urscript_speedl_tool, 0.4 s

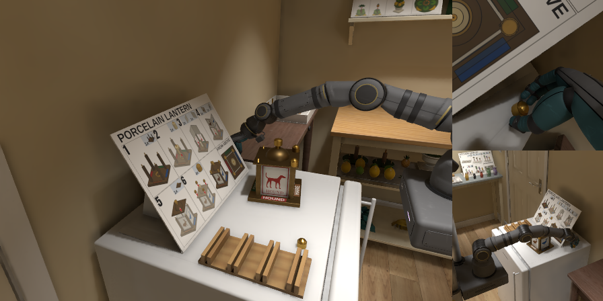R 1 444 937, -12 99 2, -98 -12 14, 29, tips 13 19 105, 18 61 105, 3 61 105. Base. Camera 459, -1 40 92, 100 3 0

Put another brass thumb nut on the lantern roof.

speedl(in_tool([0.000, 0.002, 0.001, 0.00, 0.00, 0.00]), a=5)
rq_move(175)
set_thumb([0.001, 0.011, 0.000])
set_index([0.000, -0.005, 0.003])
set_middle([0.000, -0.006, 0.001])
set_base([0.000, 0.000, 0.000])
